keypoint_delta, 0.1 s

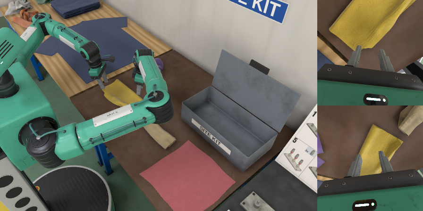R -116 925 1025, -17 99 2, -19 -2 -98, 42. L -308 923 1074, 16 99 -2, -19 1 -98, 43. Base. Camera 1012, -1 71 70, 100 2 0

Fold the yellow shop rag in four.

R501502519484499496502498494 L504502485519499506502498508 B500500500
